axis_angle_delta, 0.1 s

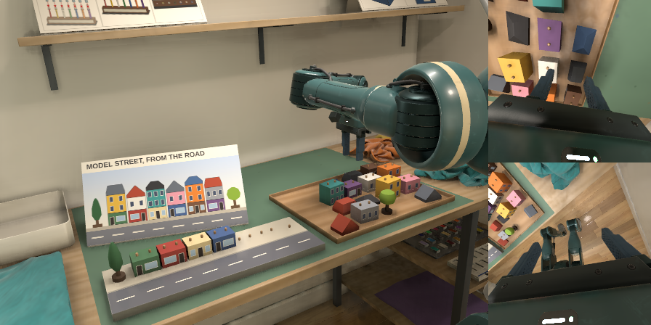R 347 -262 1097, 0 12 -99, -12 -99 -12, 110. L 559 124 890, -1 1 -100, 97 24 0, 55. Base. Camera -555 619 1290, 94 -13 -32, -16 -98 -7

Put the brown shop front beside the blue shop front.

right position: 0.0 0.0 0.1; rotation: 0.40 -0.82 0.41 0.1
left position: 2.8 -4.5 -0.6; rotation: -0.23 -0.90 -0.38 0.7
base: 0.0 0.0 0.0
